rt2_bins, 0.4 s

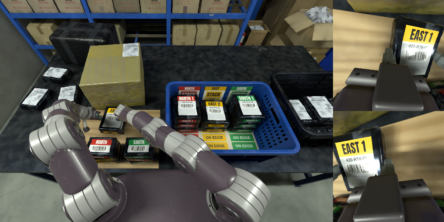R 526 251 65, 37 13 -92, 1 -99 -14, 0. L 532 421 71, 37 -18 -91, -12 -98 15, 0. Base. Head 0 55. Camera 17 5 898, 57 0 -82, 0 -100 0

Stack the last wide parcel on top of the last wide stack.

0 119 95 185 128 128 128 255 120 93 184 128 128 128 255 128 128 128 128 128
